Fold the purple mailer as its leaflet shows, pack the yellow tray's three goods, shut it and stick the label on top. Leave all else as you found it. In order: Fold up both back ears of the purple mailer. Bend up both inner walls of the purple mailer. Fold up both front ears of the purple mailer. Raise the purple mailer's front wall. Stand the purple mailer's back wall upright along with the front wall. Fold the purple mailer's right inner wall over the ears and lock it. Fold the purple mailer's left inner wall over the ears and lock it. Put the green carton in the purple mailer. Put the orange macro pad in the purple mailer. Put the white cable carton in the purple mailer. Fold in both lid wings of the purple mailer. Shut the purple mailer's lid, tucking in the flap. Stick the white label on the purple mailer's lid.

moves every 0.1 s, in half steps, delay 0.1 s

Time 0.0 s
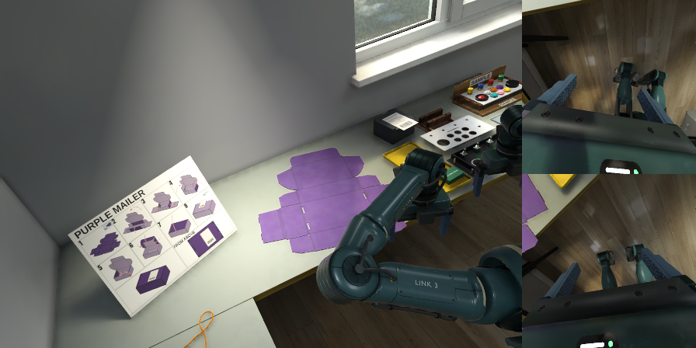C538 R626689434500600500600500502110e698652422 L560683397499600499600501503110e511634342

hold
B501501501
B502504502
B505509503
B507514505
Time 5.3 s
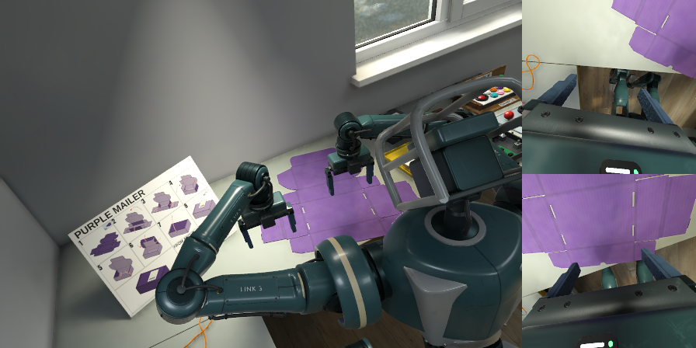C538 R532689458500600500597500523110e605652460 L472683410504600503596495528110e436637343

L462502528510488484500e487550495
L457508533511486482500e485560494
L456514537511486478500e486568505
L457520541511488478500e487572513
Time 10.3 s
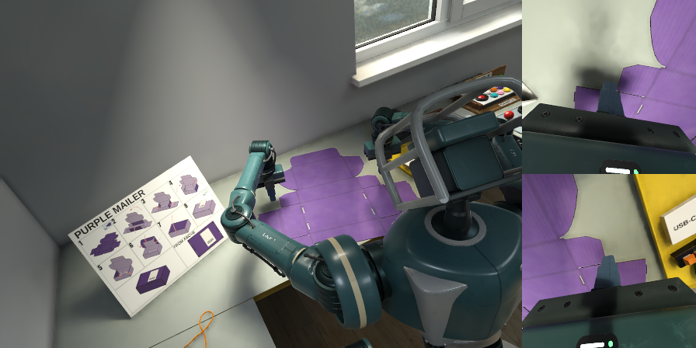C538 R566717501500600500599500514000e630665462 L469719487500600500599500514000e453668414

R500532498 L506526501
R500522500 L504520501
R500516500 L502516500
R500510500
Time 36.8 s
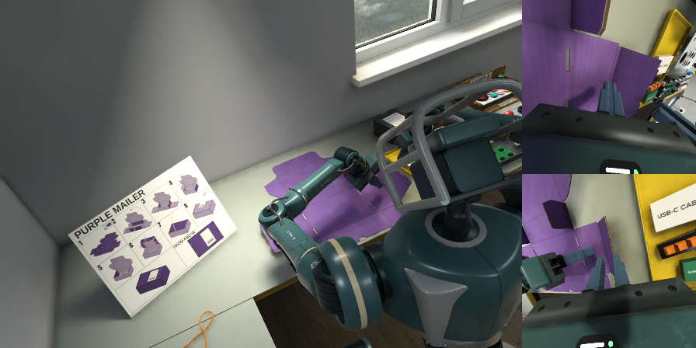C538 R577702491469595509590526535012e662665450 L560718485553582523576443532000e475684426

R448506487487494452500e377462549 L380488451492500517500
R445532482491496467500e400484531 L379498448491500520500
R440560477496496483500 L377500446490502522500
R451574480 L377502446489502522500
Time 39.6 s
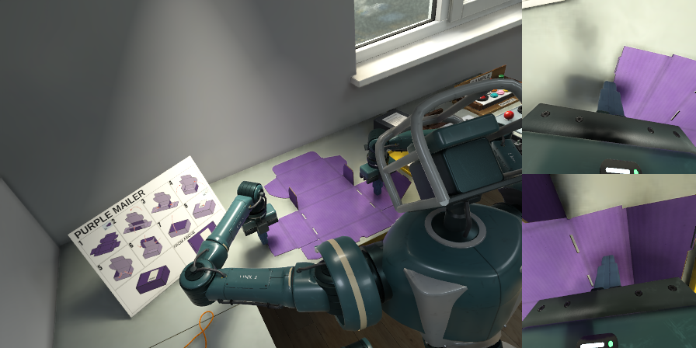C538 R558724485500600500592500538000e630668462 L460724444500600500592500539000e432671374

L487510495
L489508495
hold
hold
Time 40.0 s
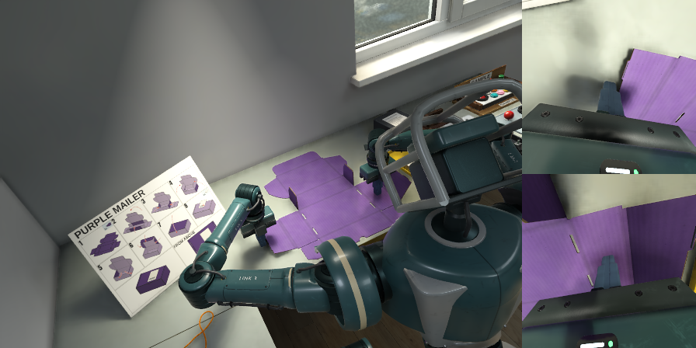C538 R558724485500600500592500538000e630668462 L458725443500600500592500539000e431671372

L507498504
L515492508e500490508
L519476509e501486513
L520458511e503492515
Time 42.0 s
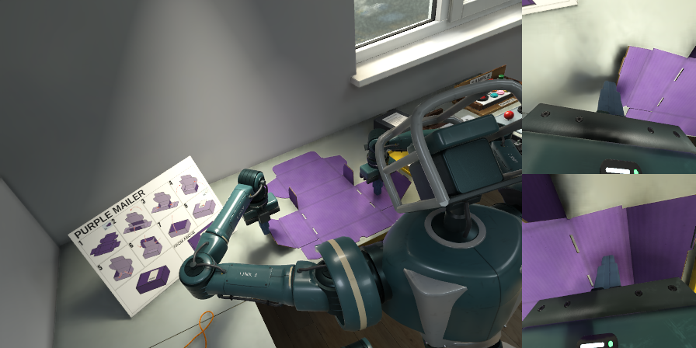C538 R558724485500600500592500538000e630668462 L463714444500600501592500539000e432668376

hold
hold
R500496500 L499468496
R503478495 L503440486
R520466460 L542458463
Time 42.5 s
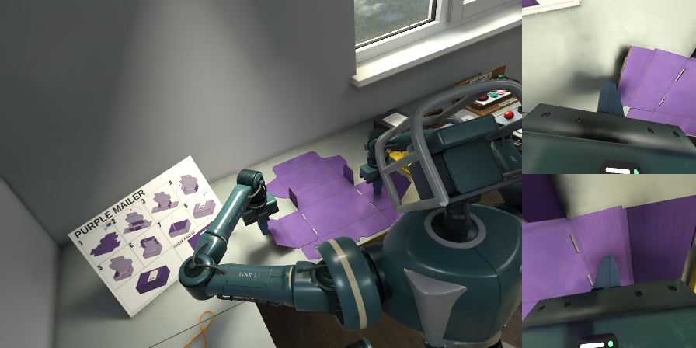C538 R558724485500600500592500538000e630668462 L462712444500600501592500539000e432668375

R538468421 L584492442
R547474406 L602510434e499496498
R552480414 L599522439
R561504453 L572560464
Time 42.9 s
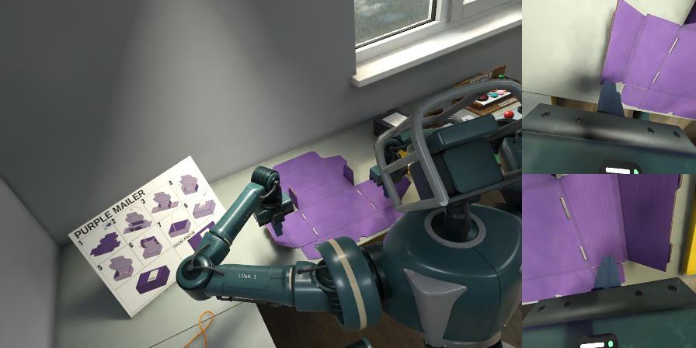C538 R565718471500600501592500538000e640665460 L477707433499600501592500539000e431666374

R566528491 L544592490
R544526504 L520568501
L506524499
R500502500
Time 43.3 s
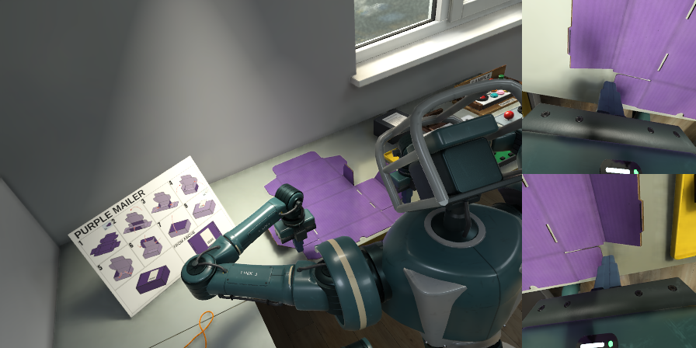C538 R577721466500600500592500538000e652667455 L488721429500600501592500539000e432671377

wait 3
L500500500
hold
hold
R500508500 L500510498
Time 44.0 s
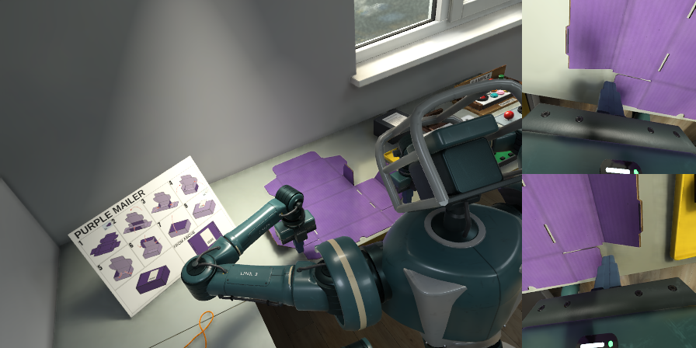C538 R577721466500600500592500538000e652667455 L488721428500600501592500539000e432671377

R500518498 L500520498
R499522498 L500524498
R497518497e498498501 L502520500
R491510496e491498504 L507510504
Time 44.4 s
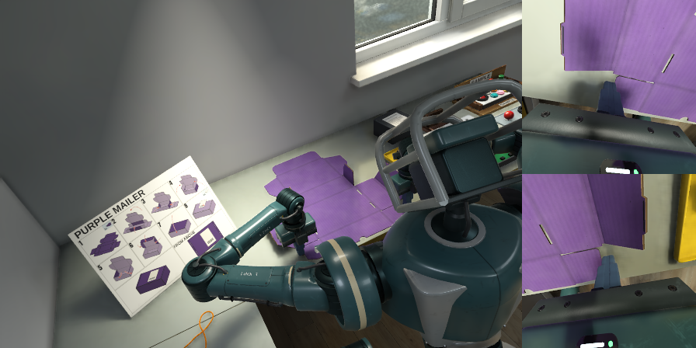C538 R577724465500600500592500538000e651668455 L488725428500600501592499539000e432672376

R489502495 L511506505
R491500496 L511502505
hold
hold
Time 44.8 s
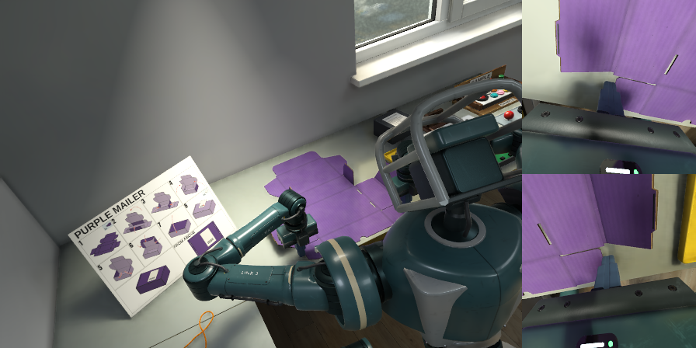C538 R576725465501600501593498538000e650668456 L488726428499600500592501539000e433672378

R489500495 L511502505
R487500495 L513502505
hold
hold
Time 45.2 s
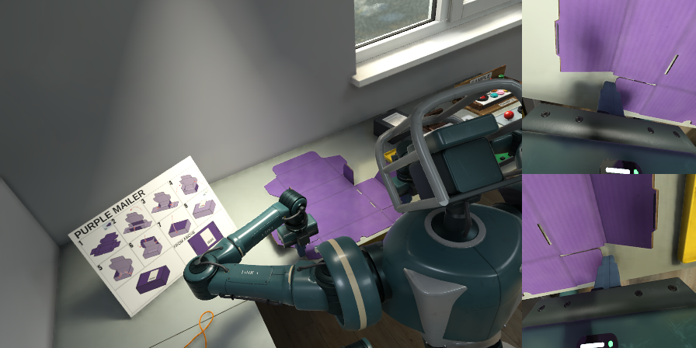C538 R576725465502600501593498538000e650668456 L488726428498600500592502539000e433672378

R485502492 L515502506
R483502492
hold
hold
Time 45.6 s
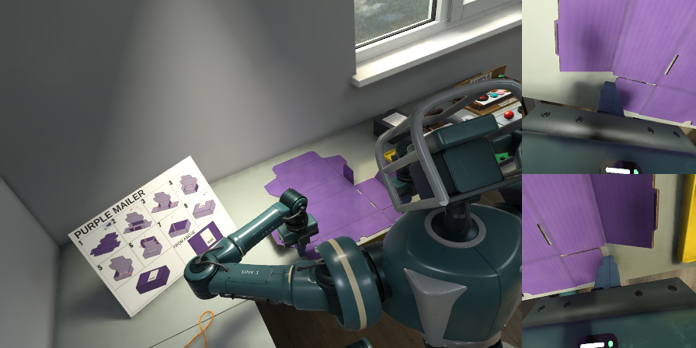C538 R576725465503600501593497537000e649668456 L488726428498600500592502539000e433672379

R481502491 L519502509
R480502491
hold
hold
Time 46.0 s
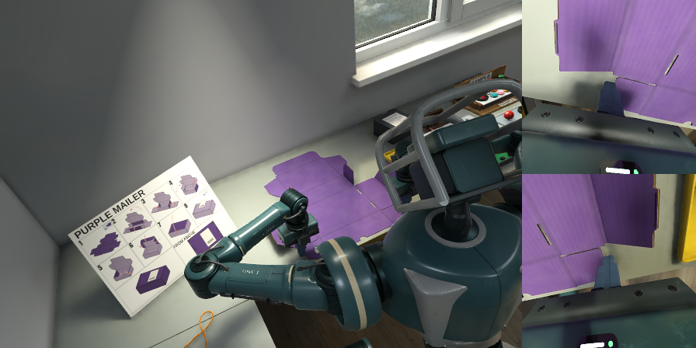C538 R576725465503600502593496537000e649668456 L489726429497600499592503539000e433673379

R478502490 L521502507
L522502510
hold
hold
R487500493 L514502503
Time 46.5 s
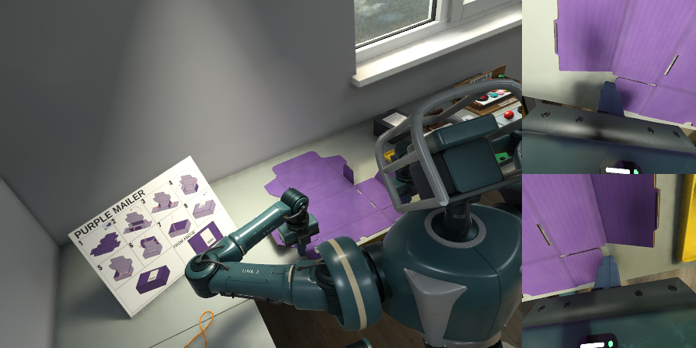C538 R576725465504600502593496537000e649668456 L489726429497600499592504539000e433673380

R495496497 L506498501
R495480497 L506480501
R489460495 L511460505
R480450491 L521450507
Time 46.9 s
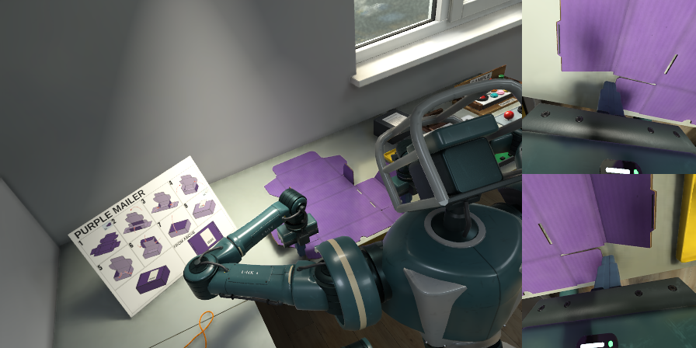C538 R576723465502600501592498538000e650667456 L488724428498600500592501539000e433672378

R476454490 L524454510
R491486496 L509486504
R509524504 L491522496
R517544506 L481542491
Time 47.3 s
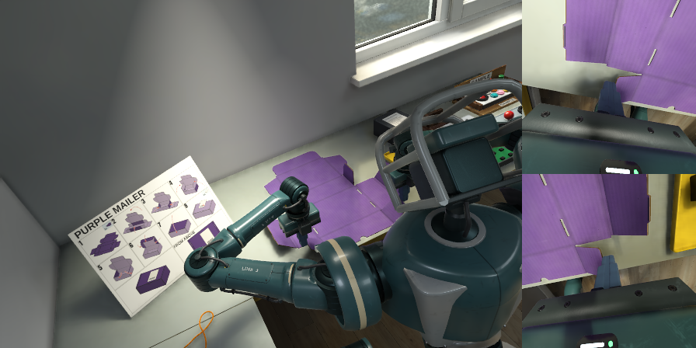C538 R574715464501600501592499538000e648664457 L491716429499600501592501539000e434670381

R517546506 L483544492
R511528505 L491530496500500500500
R504508501 L496510499
hold
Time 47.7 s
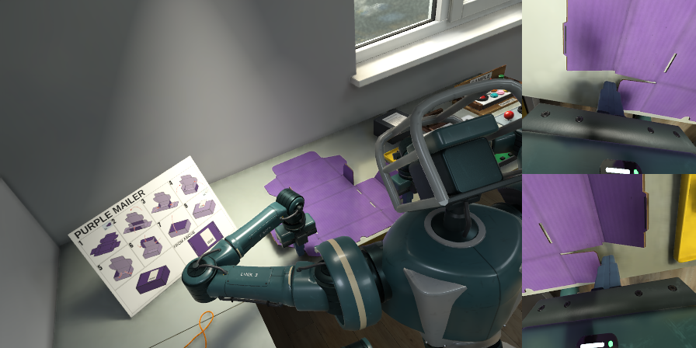C538 R577723466500600500592500538000e652668455 L488724428500600501592500539000e432672376

hold
R494500499 L508498502
R488496497 L513496505
R484480496 L515480506e506490520
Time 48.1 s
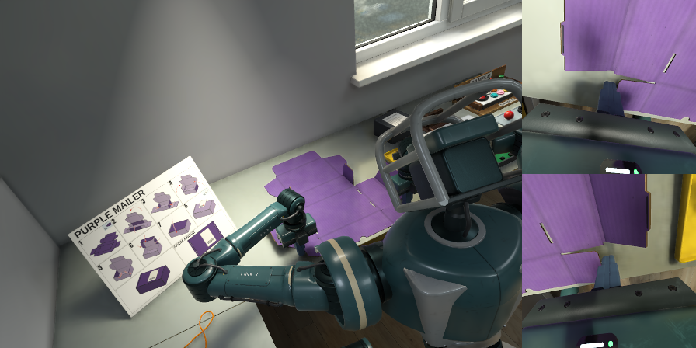C538 R576723465500600500592500538000e651668455 L489724428500600501592500539000e432672377

R483462496 L517462506e505482522
R474456490 L526456510
R466458486 L536458515
R457464481 L545464519
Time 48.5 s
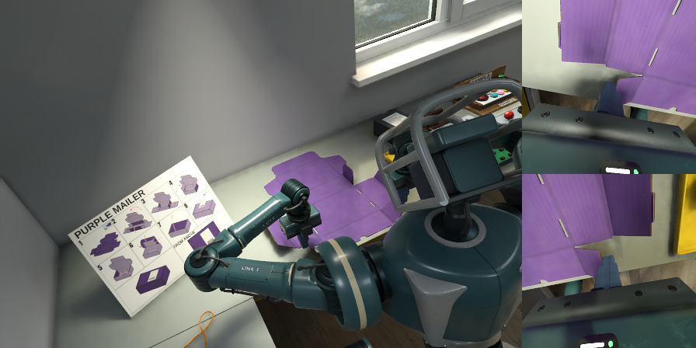C538 R572716464500600500592499538000e648665457 L492716430499600500592501539000e434670382

R451474480 L548474522
R449488480e454484513 L550488522
R450496478 L552496523
R450506478 L551506520
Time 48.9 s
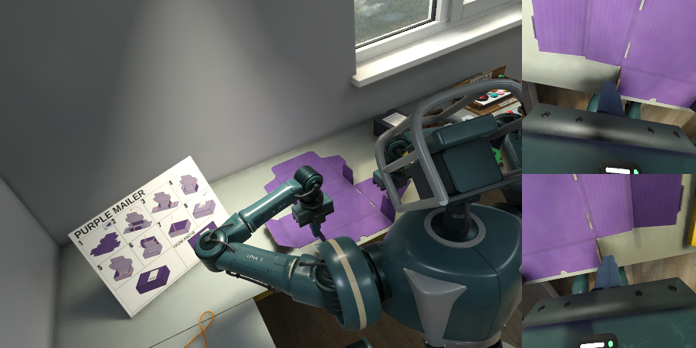C538 R562711460500600500592500538000e638661460 L503712434499600501592500539000e439668394

R453514481 L547514519
R461528482 L539528518
R468540486 L532542514
R481548491 L519550509
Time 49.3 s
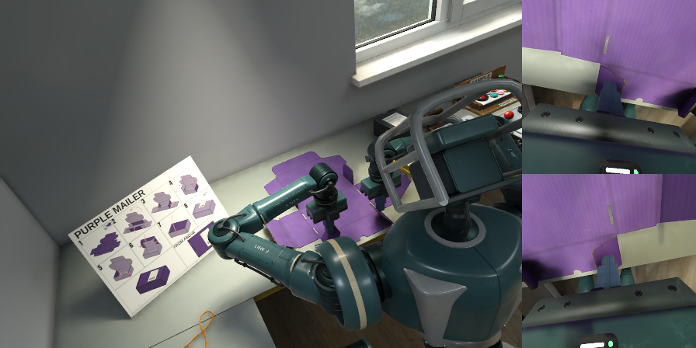C538 R552715455500600500592500538000e628662462 L512716438499600501592500539000e445670404

R493548496 L507548504
R498530500 L504530501
R500510500
L500504500
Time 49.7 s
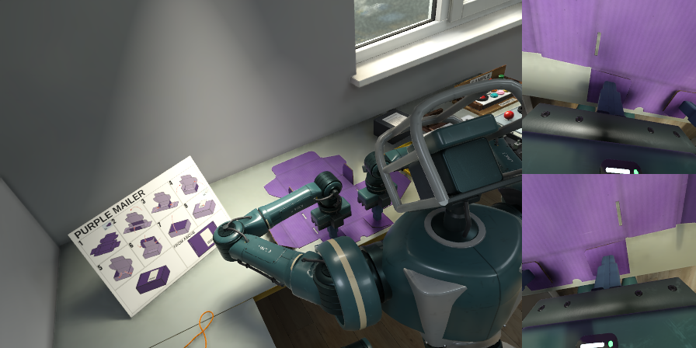C538 R551723455500600500592500538000e625667462 L514724439500600501592500539000e447675406

hold
R504496501 L496496499
R526466512 L476466490
R547434526500500500540 L455432481500498500540
R546428532500500500540 L454424479500484500540e469456460
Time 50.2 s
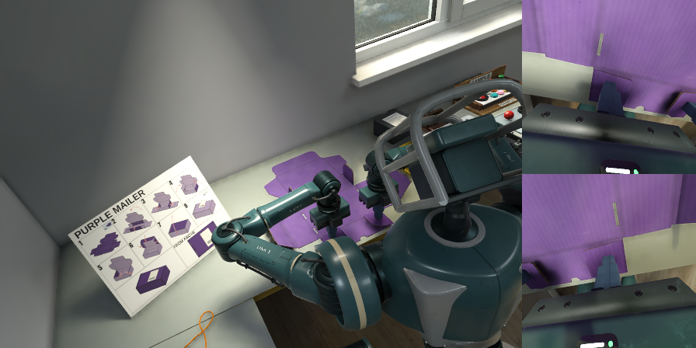C538 R553720456500600500592500538000e628666462 L512721438500600501592500539000e445673404

R529438532500500500540 L463436483500468500540
R505458532500500498540 L481456491498448500540
R483478529500500498540 L497474495498432500540
R473494528500500500540 L504486499498424500540
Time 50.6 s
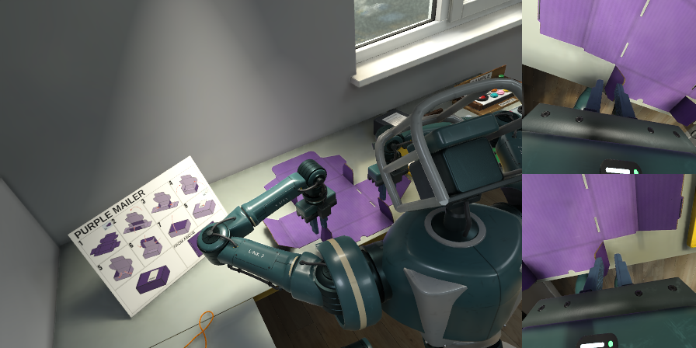C538 R559706462500600500592500538026e634659461 L505707435500600501580500559026e440666397

R474506531500500500540 L506494499500424500540
R476516531500498500540 L508498502500424500540
R474522531500498500537 L508502502498424500535
R475524529 L506504499498424500500e502494507
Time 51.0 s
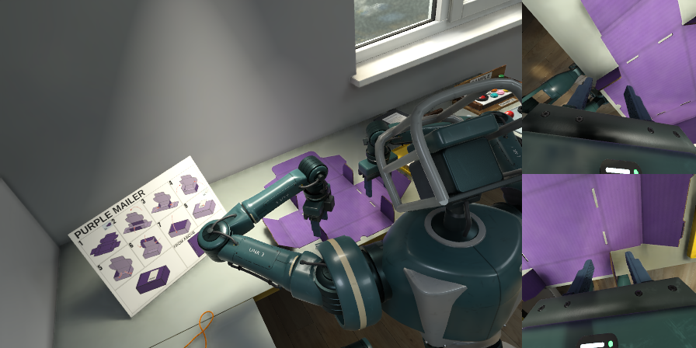C538 R554707468500600500592500539057e628659462 L506705435500600501542499591058e441665398

R475524529 L506506499500424500500
R476524529 L506506499500428500500
R479530526 L506514501498434500500
R486544515502498500500 L504532501500458500500
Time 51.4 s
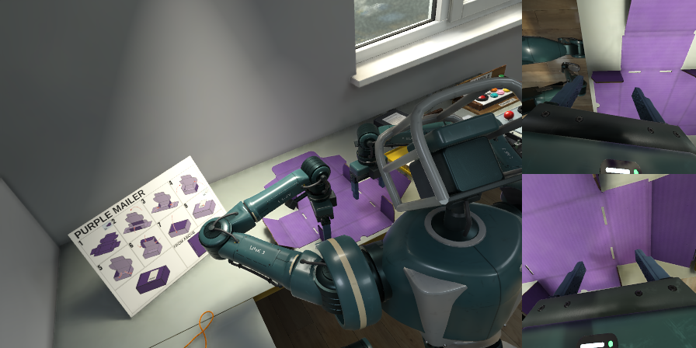C538 R548712475500600500592500539090e622662462 L507706435500600500479500598088e442664399

R494554507 L502548500500482500500
R498550501 L500544500
R500538500 L498530501
R500528498 L497516503
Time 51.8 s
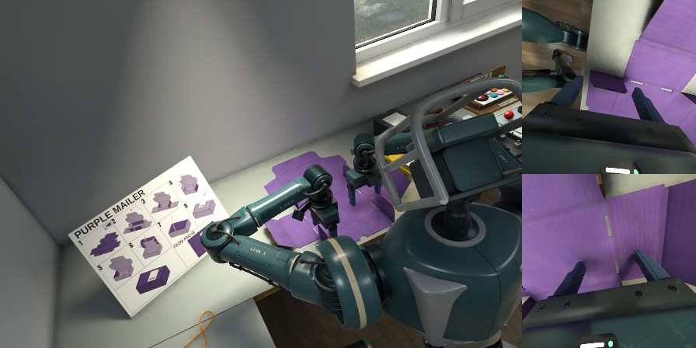C538 R546723478500600500592500540090e620667462 L508714435500600500460500591088e442668399

R500524500 L499510504
hold
hold
R502526499
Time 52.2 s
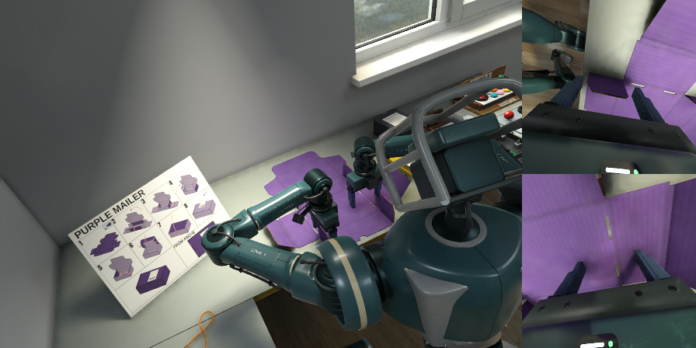C538 R546724478500600501592500540090e620668462 L508717435500600500460500592088e442669399

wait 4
L499502504
hold
hold
hold
L489488512
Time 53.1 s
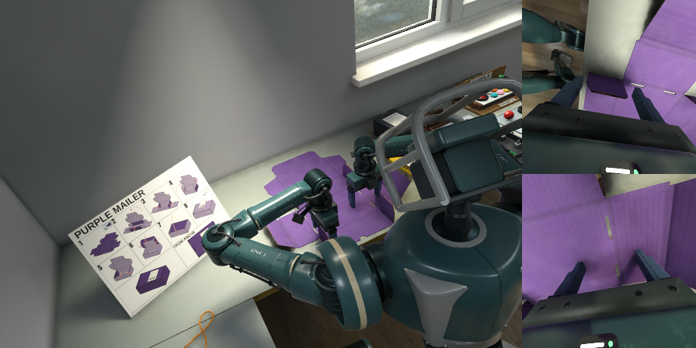C538 R546724478500600501592500540090e620668462 L508717435500600500460500592088e442670399

L479476520e497480495
L479470528
L483468535
L484470541
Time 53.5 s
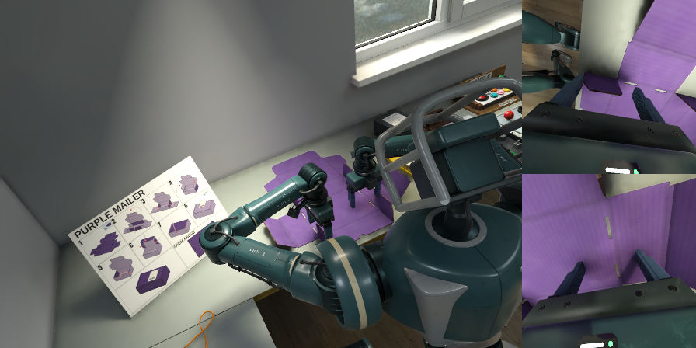C538 R546724478499600501592500539090e620668462 L504713438500600500460500592089e441667399

R503526497 L483478545
L482486549
L480494551
L479500553
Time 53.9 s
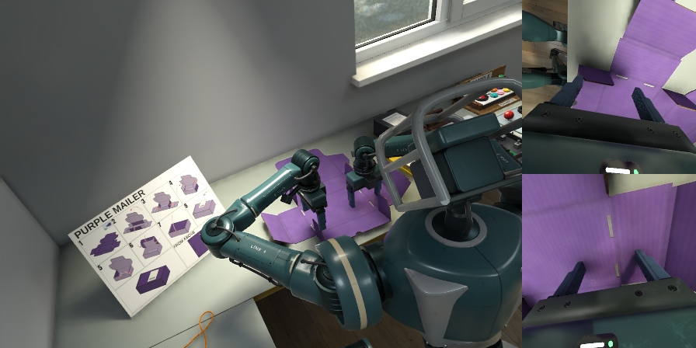C538 R546724478499600501593500538090e620668462 L501707447500600499460501592089e443664401

L479508553
L482514549
L483516543
L490512526
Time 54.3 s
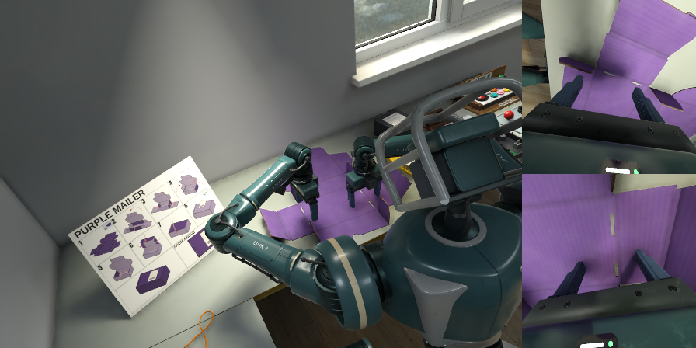C538 R546724478500600501592500538090e620668462 L497708457500600499460500592088e445665404

L497502505
L510490478
L521480456
L525486448
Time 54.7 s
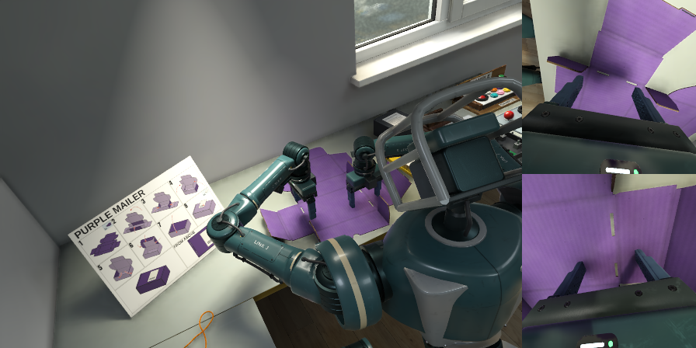C538 R546724478500600501592500539090e620668462 L497708458500600500460500592088e445665405

L522494452
L518488461
L510478478500500500514
L489476520
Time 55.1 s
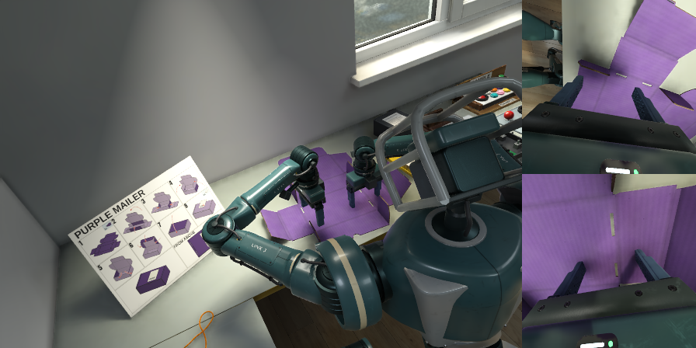C538 R546724478500600501592500539090e620668462 L501705448499600500460499592088e443664402

L469480562
L461492583
L460506587e524494530
L460514587e525494531
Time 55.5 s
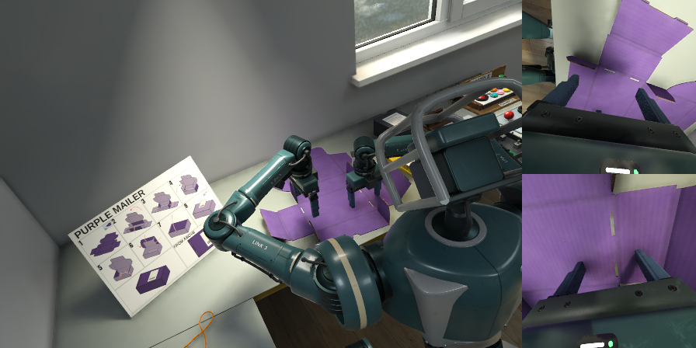C538 R546724478500600501592500539090e620668462 L496700457500600500460500592102e445662405

Re500508500 L460516587
L465520578
L472528565
L485546537
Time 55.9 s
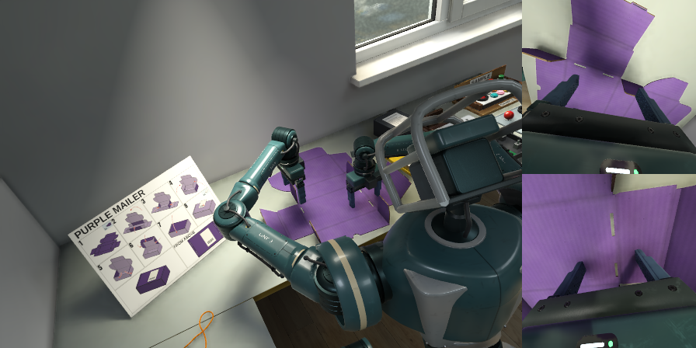C538 R546724478500600501592500539090e620667462 L489703475500600500460500592102e451661411

L495554511
L500536502
L500514500
hold
